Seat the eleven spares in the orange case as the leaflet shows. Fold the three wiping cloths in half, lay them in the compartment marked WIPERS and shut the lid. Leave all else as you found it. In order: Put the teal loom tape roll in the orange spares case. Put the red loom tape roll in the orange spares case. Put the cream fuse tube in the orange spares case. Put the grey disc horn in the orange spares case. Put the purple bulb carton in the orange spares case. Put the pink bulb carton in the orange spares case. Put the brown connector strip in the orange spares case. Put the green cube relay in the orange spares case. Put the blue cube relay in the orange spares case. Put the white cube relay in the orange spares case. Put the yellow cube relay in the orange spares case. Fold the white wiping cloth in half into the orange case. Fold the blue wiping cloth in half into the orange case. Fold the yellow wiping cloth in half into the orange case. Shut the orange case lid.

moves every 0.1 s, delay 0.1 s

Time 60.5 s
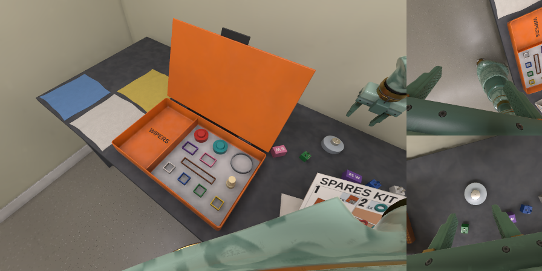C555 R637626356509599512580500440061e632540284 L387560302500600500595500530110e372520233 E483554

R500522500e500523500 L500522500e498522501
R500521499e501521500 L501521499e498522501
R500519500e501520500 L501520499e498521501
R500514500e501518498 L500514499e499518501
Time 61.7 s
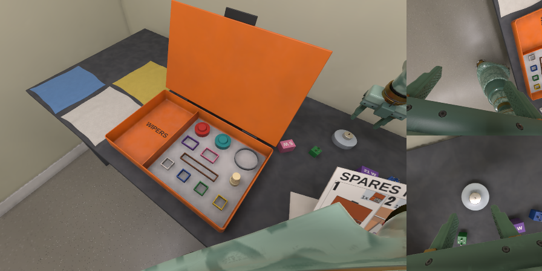C555 R638625353509599512580500440058e634541280 L388558299500600501595500530110e371521230 E483554

R502515501
R502520502500501500496
R503524502
R503527503
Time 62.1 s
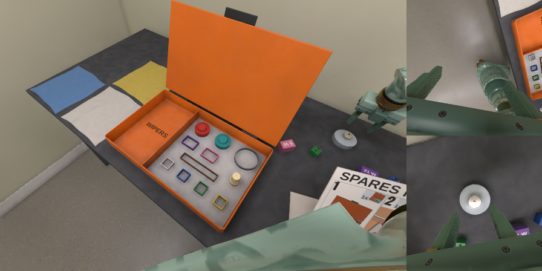C555 R638633354509599512580500440054e633543283 L388558299500600501595500530110e371521230 E483554

R503526502
R502522502501500500496
R502516502
R501510501
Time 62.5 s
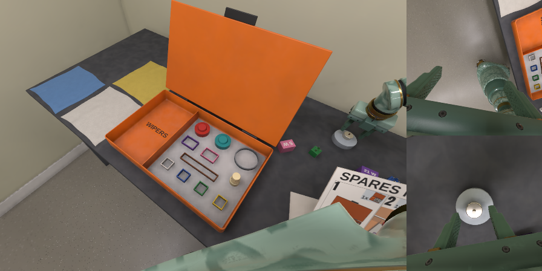C555 R639644355508599512580501440050e630548288 L388558299500600501595500530110e371521230 E483554

R501505500
hold
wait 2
R500500500
R500502500
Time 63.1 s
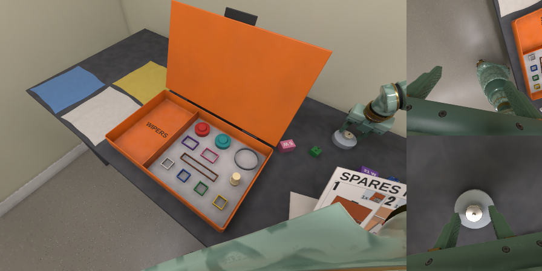C554 R640646355509599512580501440050e629549290 L388558299500600501595500530110e371521230 E483554

R500504500
R500505500499500499500
R501505500
R501505500
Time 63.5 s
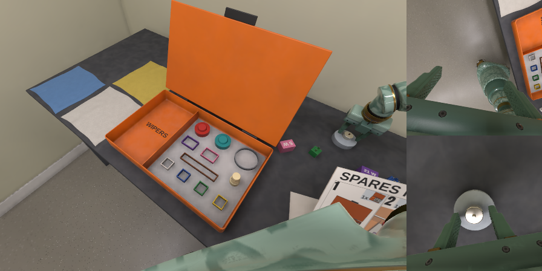C554 R640648355509599511580499440050e628550291 L388558299500600500595500530110e371521230 E483554

R500504500
R500503500
R500501500
hold
